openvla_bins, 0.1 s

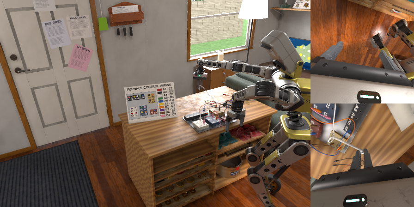R 373 -138 1931, 1 93 36, -94 -11 31, 10. L 509 148 1468, 5 89 45, 88 -25 40, 110. Base. Camera 990, -5 -89 -45

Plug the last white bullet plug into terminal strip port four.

124 135 116 117 132 135 0 128 128 128 128 128 128 255 128 128 128
